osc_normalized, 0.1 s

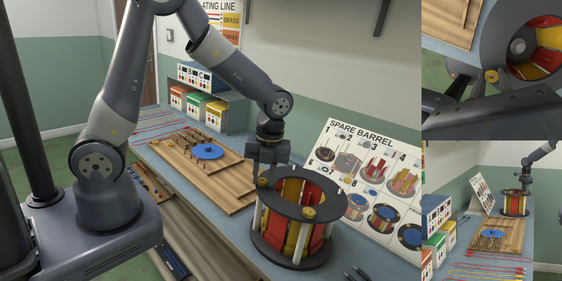R 417 -183 191, 0 0 -100, 63 -78 0, 29. Base. Camera -73 -557 605, 56 70 -45, 79 -61 4

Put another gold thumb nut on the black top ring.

[0.000, 0.000, 0.000, 0.007, -0.001, -0.342, 1.00, 0.000, 0.000, 0.000]
